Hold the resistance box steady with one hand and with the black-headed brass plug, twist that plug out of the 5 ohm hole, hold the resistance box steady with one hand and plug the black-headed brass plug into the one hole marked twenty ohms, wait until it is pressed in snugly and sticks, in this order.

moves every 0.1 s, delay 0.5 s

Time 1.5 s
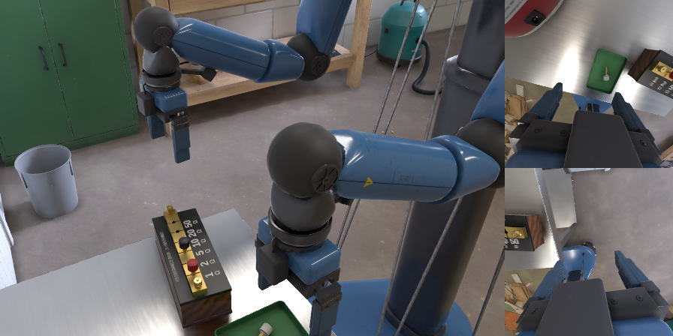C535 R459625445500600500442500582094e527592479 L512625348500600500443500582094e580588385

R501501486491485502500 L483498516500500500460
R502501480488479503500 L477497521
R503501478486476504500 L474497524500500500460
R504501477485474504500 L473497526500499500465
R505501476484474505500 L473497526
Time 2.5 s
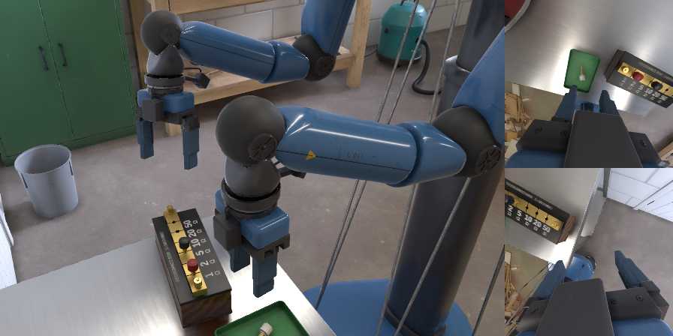C535 R460625432498596471411512544094e530593481 L497623362500600500442500581038e571585387

R505503481486477504500 L476500523
R505502484488481504500 L480500520
R504501489491486503500 L486500514
R502500493495491502500 L491500508
L496500503
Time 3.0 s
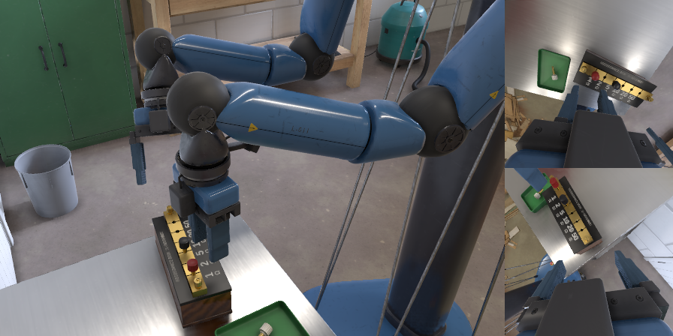C535 R463627419512583446401509492094e529593481 L482623376500600500442501581038e560579391

R501500500499499500500
R501500500
hold
R501501500
R501506498
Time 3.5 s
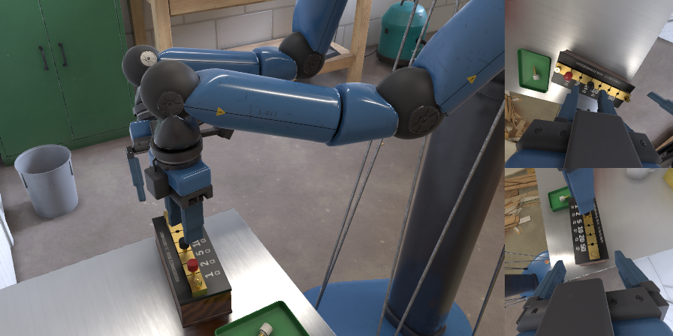C535 R465628412524575438407500464094e524591480 L474623384500600500441500581038e553574394

R501513496
R502520494
R502525493
R502524493
R501519494
R501512496
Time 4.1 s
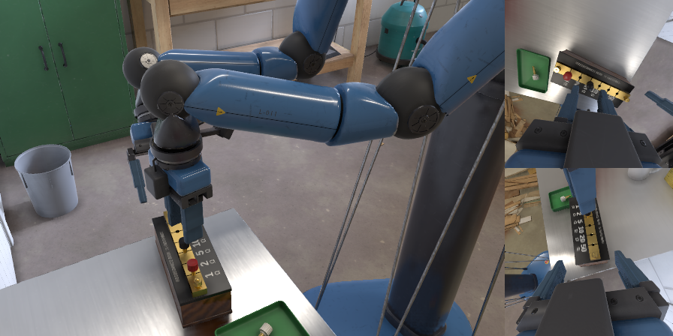C535 R465629412524574437407500464094e525591480 L474623384500600500441500581038e553574394

R501507498
hold
hold
hold
hold
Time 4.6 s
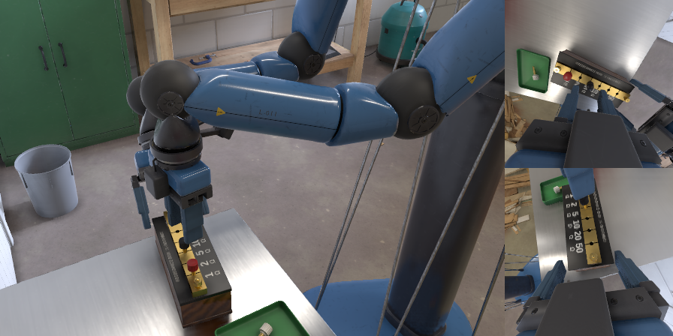C535 R466641408524574437407500464094e524591478 L474623384500600500441500581038e553574394

R500500500500500500460 L500506500
R500500500500500500460 L499513500
R500500500500500500460 L499517500
L499517500
L500513500
R501499500500500500460 L500507500
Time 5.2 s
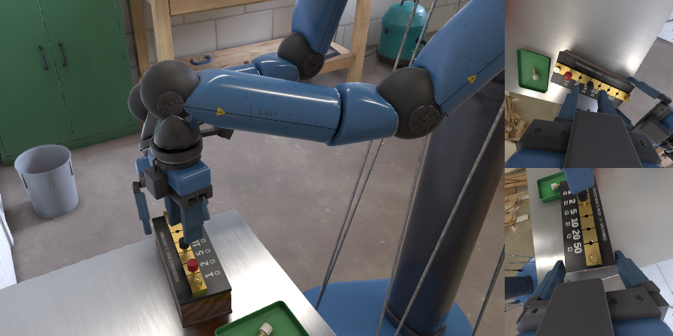C535 R466643408524574437407500464094e524591478 L474624384500600500441500581038e553574394

R501499500500500500490 L500503500
R501499500500499500490 L500501501500499500500
R501499500500499500490
L501499500
hold
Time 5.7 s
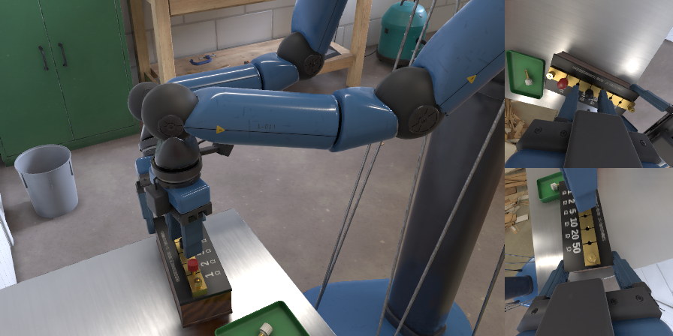C535 R466643408524574437407500464080e524591478 L473632384500600500441500581038e553574394

hold
hold
L500500500500500500475
hold
hold
hold
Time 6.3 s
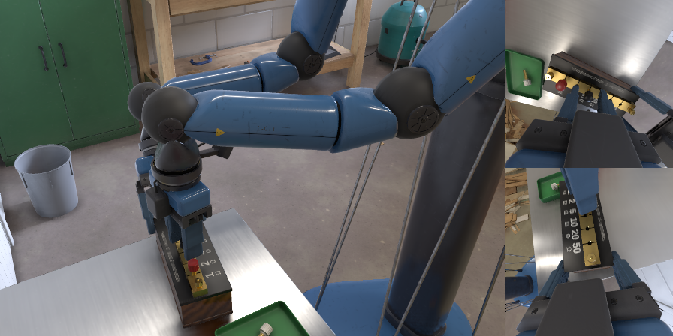C535 R466643408524574437407500464080e524591478 L473632384500600500440500580038e553574394

hold
hold
L501499500500500500495
hold
hold
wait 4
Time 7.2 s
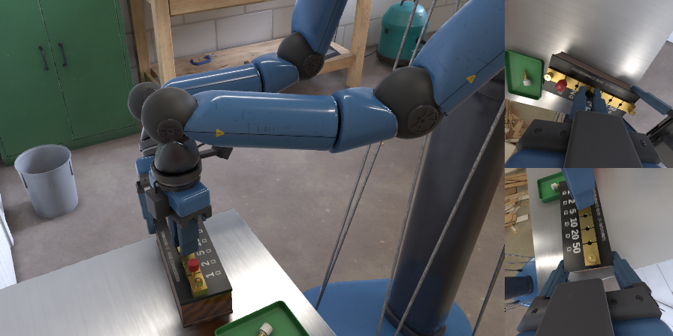C535 R466643408524574437407500464080e524591478 L473632384500600500440500580015e553574394

R500499500 L501498501
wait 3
L501498500500494500490
L501498500500488500500
L501498500500484500500
L500499500500482500500
L500498500500482500500
L501496500500482500500
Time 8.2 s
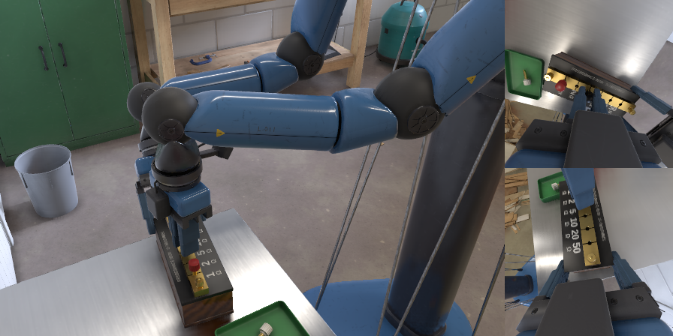C535 R466643408525574438407500463080e524591478 L473632384500600500439500579015e553574394

L501493500500482500500
L500490501500484500500
L499487506500491500500
L497485511
L495490517
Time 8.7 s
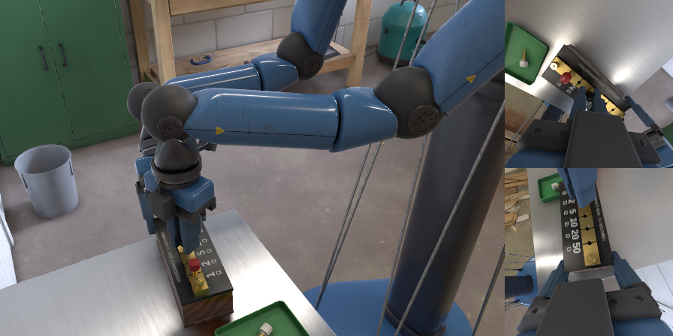C535 R466643408525574438407500463080e524591478 L473631384500600500415500553015e553574394

L493497521
L493502520
L494503516
L497505509
L499505504
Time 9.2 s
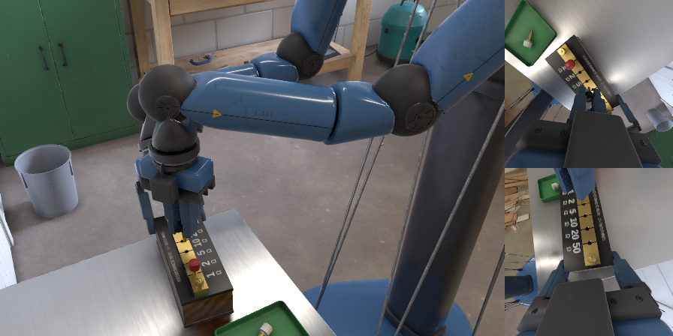C535 R466643408525574438407500463080e524591478 L472625389500600500408500540015e551573396

hold
hold
hold
L499502500
L498504500
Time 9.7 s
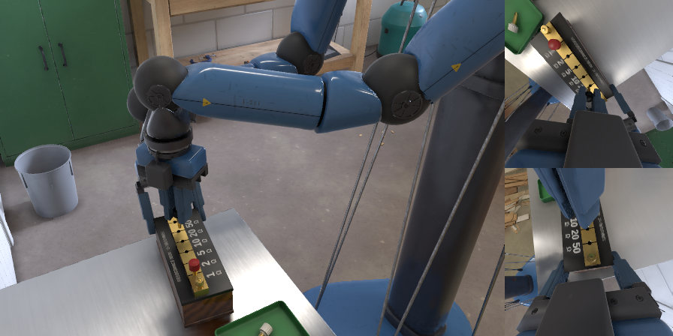C535 R466643407525574438407500463080e524591478 L469627396500600500408500540015e549571399

L499505501
L500505501
L500503500
hold
hold
L501503500
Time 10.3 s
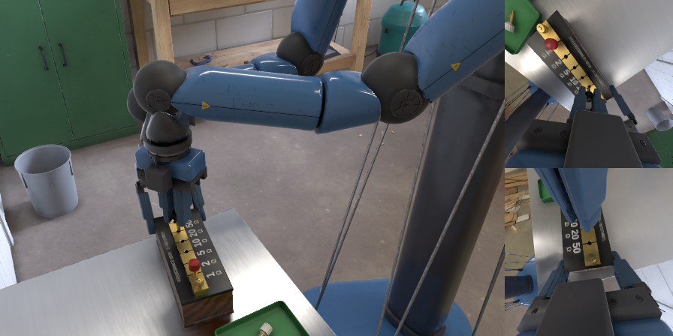C535 R466643408525574438407500463080e524591478 L469629396500600500408500540015e548571399

L501507500
L501509501
L501509501
L501508501
L501509501
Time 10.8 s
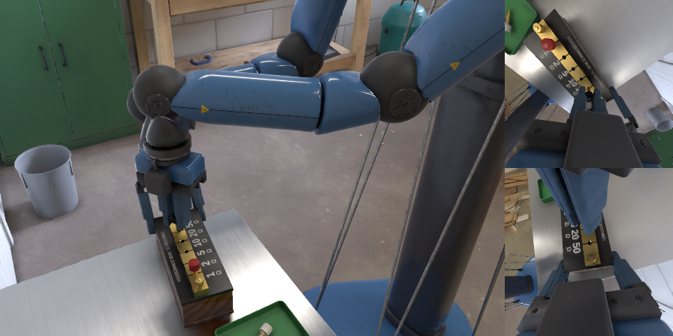C535 R466643408525574438407500463080e524591478 L469631396500600500408500540015e548570399

L501509501
hold
hold
L501505501
L500501501
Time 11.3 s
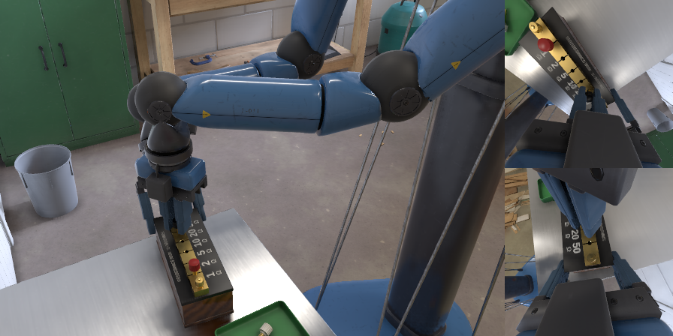C535 R466643408525574438407500463080e523591478 L469632396500600500408500540015e548570399

L500499501
L500497501
hold
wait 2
L501499500
hold
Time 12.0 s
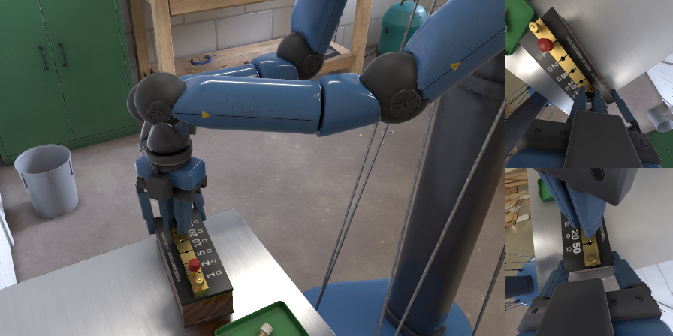C535 R466643408525574438407500463080e524591478 L469632396500600500408500540015e549571399

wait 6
R501499500500501500514 L501499500500500500528
hold
R500499500
hold
L500501500
hold
hold
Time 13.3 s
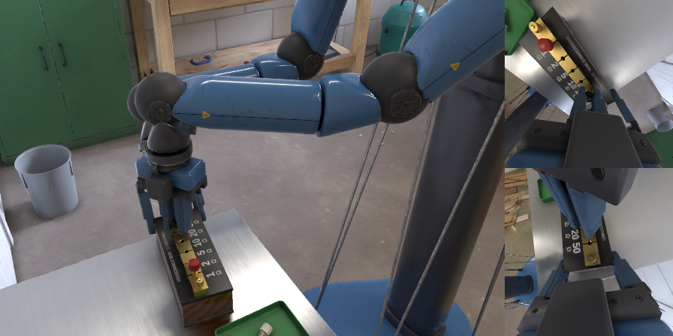C535 R466643408524574438407500463081e524591478 L469632396500600500408500540015e549571399

hold
R501499500 L501498500
R500494501 L500494500
R499487502 L500488500
R498478503 L500480499
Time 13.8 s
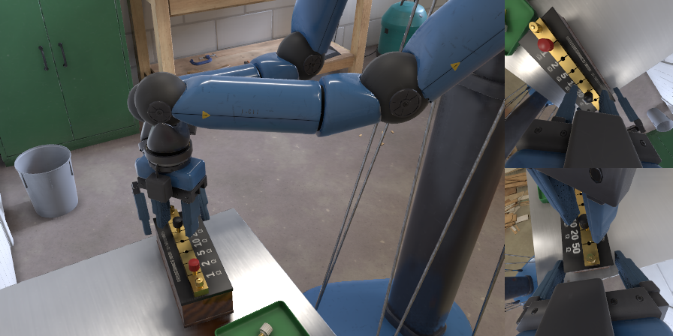C535 R466643408524574437407500464094e524591478 L469632396500600500408500540043e549571399

R499470505 L502475497
R498466507 L503472494
R497467509 L504473492
R496470510 L504476491
R496475510 L503481491
R497483507 L502487493
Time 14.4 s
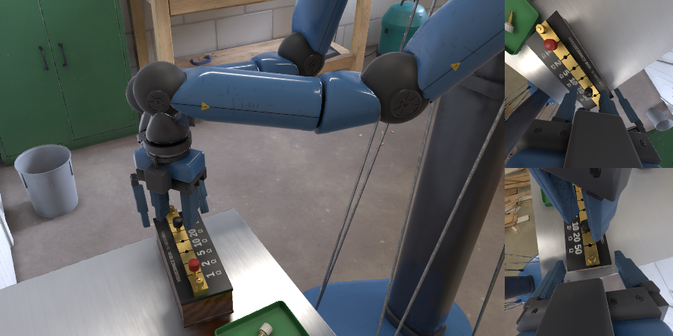C535 R466638408524574438407500464094e524591479 L469627396500600500408500540043e549571399

R498490504 L502492496
R499495502
hold
L500500500
hold
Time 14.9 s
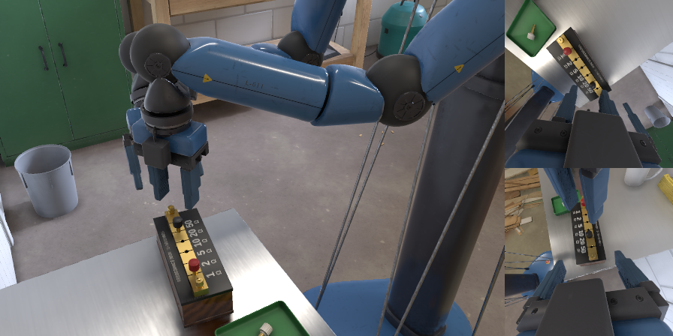C535 R464620414524574438407499464094e523591480 L471613391500600500408500540043e549571397

hold
hold
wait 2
R502507497 L499504502500500500495
R503515493 L499508504
R504524490 L498511506
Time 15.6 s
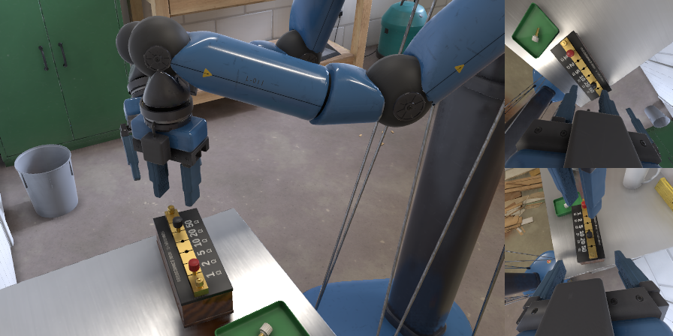C535 R463618414524574438407500464094e522591480 L471612390500600500408500540043e549570397

R505530489 L497514507
R505533490 L497515507
R503532492 L497515507
R502528495 L498513507
R501522497 L499510506
R501515499 L499506503
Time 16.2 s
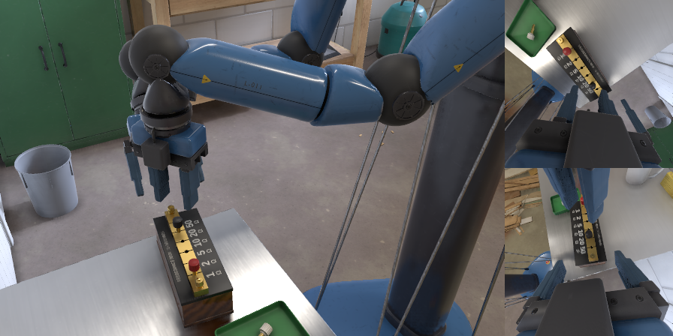C535 R465628410524574438407500464094e524591479 L470617393500600500408500540038e549570398

R500509499 L499503502
hold
R500500500
hold
hold
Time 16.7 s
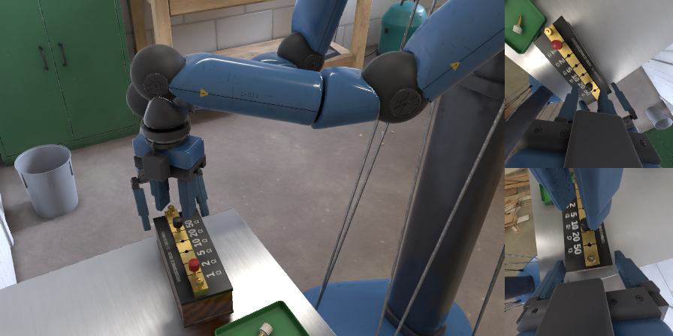C535 R466642408524574437407500464094e524591478 L469623396500600500408500540038e548570399

R501500500500500500460 L501507500
R501500500500500500460 L500514500
R500499500500500500460 L500517500
L500516500
R500500500500500500460 L501513500
R500500500500500500490 L500508500
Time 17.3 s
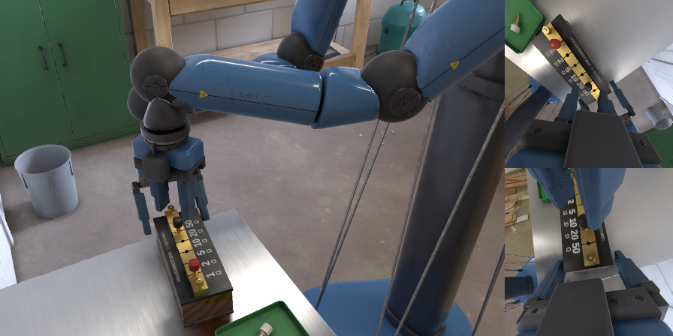C535 R466643408524574437407500464094e524591478 L468625396500600500408500540038e548570399

R500500500500500500490 L500503500
R500500500500500500490
L500500500
hold
hold
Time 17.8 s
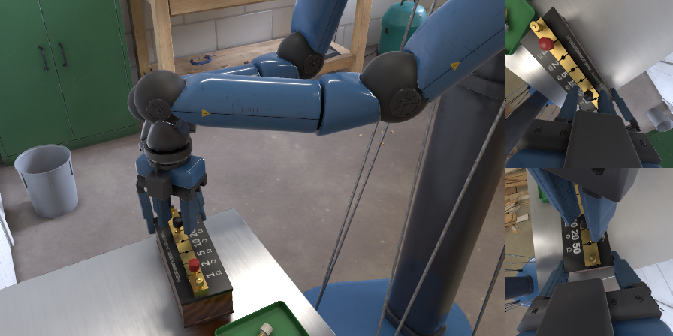C535 R466643408524574438407500464080e524591478 L469632396500600500408500540038e548570399

hold
L500500500500500500463
hold
hold
L500499500
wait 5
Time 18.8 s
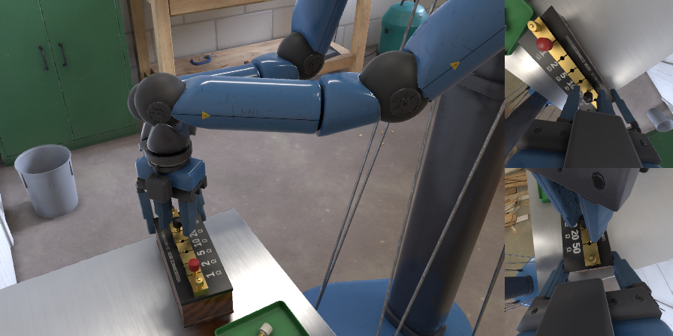C535 R466643408524574438407500464080e524591478 L469633396500600500408500540026e548570399

hold
L500499500500506500500
L500499500500512500500
L500497500500512500500
L500495500500509500500
L500494500
L500494500500501500500
hold
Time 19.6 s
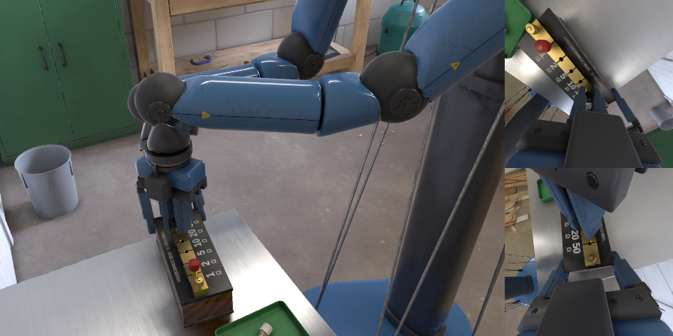C535 R466643408524574438407500464080e524591478 L469633396500600500412500548015e548570399

hold
hold
L500504500
L500509500
L500511500
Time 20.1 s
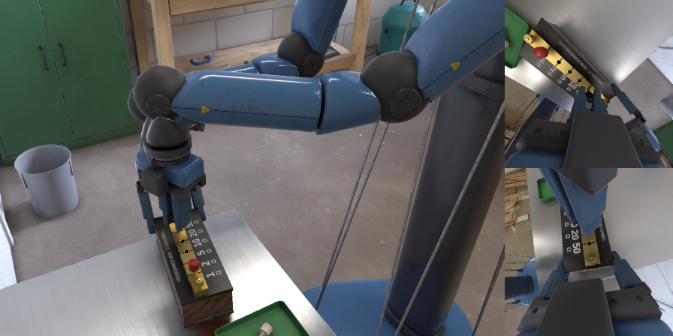C535 R466643408524574438407500464080e524591478 L469630396500600500417500555015e548570399

L501509500
L501508500
L501510500
hold
hold
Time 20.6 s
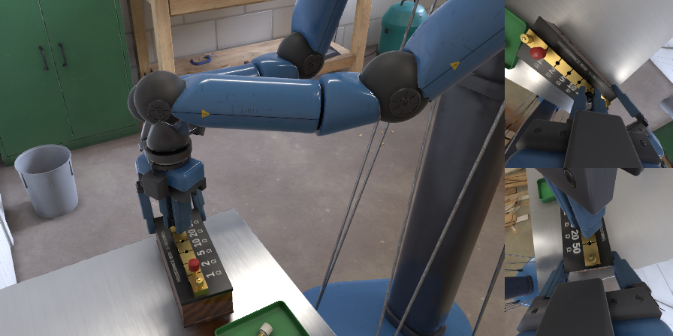C535 R466643408524574438407500464080e524591478 L469633396500600500417500555015e548570399

hold
L500505500
L500502500
L500500500
L499499500
L499498500
hold
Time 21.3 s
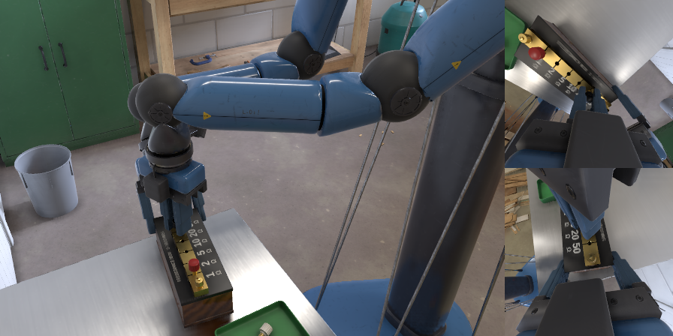C535 R466643408524574438407500464080e524591478 L469633396500600500417500555015e548570399

hold
L500499500500500500528
L500500500
hold
hold
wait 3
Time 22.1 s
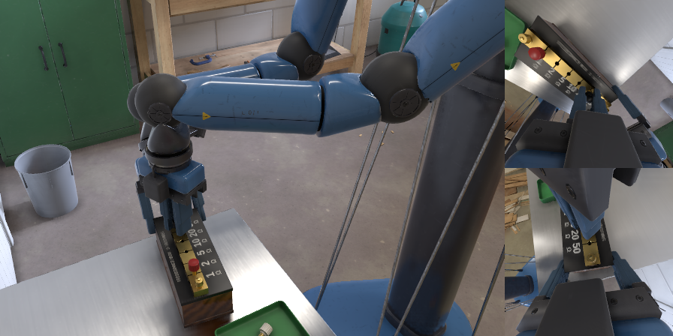C535 R466643408524574438407500464080e524591478 L469633396500600500417500555015e549571399

hold
R500500500500500500514 L500494500
L501486500
L502475497
L503467493
L504466490
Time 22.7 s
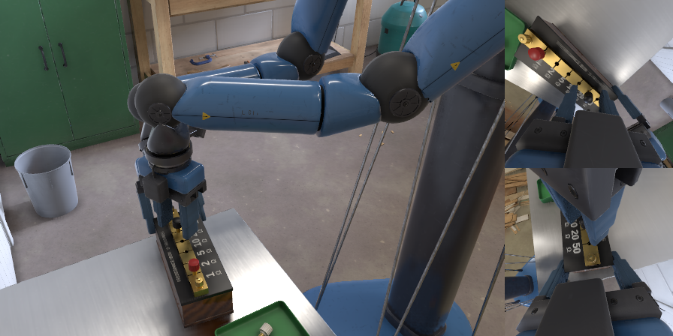C535 R466643408524574438407500464080e524591478 L469633396500600500417500555043e548570399

L505471489
L504480491
R500498500 L503488494
R500492501 L501495497
R499484503 L500499499
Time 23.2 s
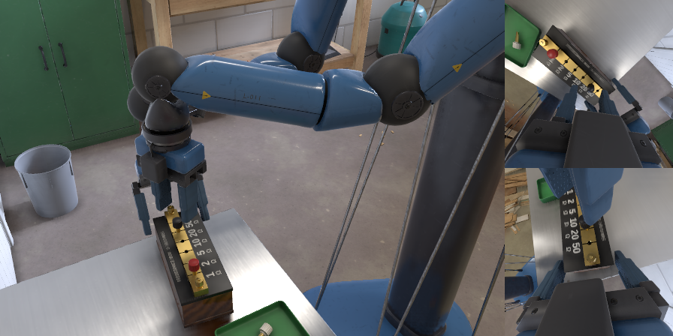C535 R466643408524574438407500464094e524591478 L469621394500600500417500555043e549571399

R498470505
R497458508
R496458512
R496463513
R496474510
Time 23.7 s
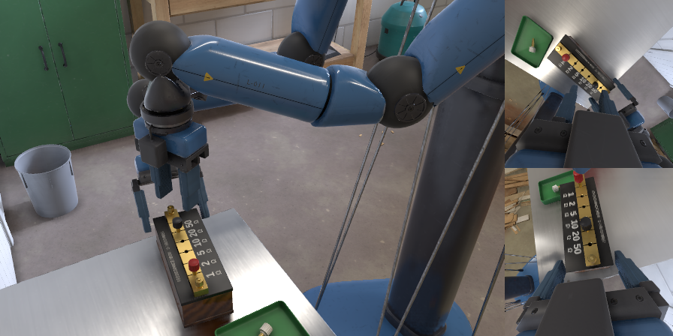C535 R466641408524574438407500464094e524591478 L471613390500600500417500555043e549571397

R497485506
R499493503
hold
hold
hold
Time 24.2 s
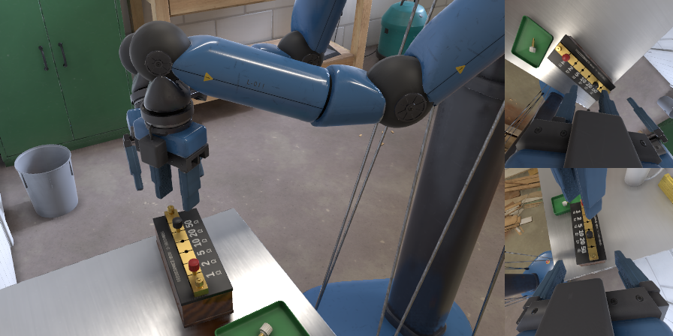C535 R464621413524574438407499464094e523591479 L471613390500600500417500555043e549571397

hold
hold
hold
hold
hold
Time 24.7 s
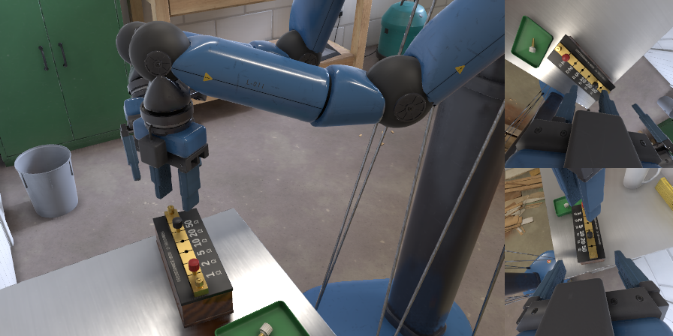C535 R464618415524574438407500464094e522591480 L471613390500600500417500555043e549571397

hold
hold
hold
hold
hold
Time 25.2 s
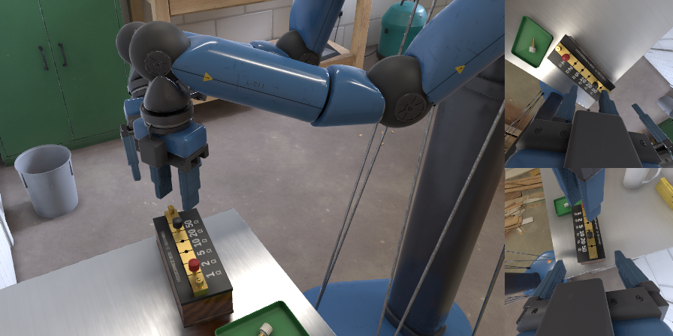C535 R464618415524574438407500464094e522591480 L471613390500600500417500555043e549571397

hold
hold
hold
hold
hold
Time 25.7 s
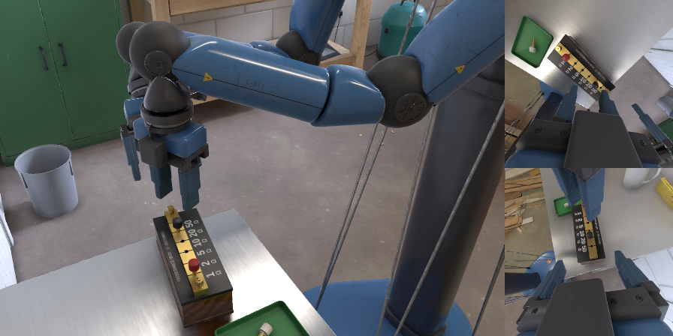C535 R464618415524574438407500464094e522591480 L471613390500600500417500555043e549571397

hold
hold
hold
hold
hold
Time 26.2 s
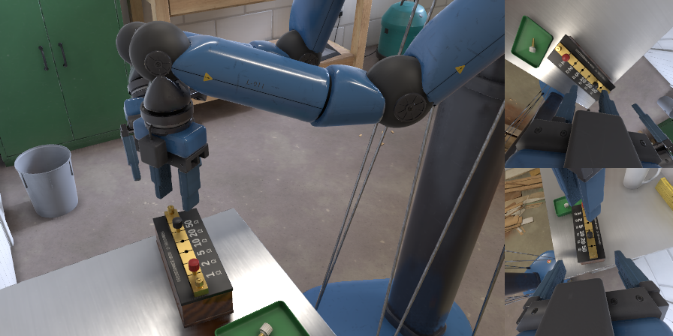C535 R464618415524574438407500464094e522591480 L471613390500600500417500555043e549571397

done
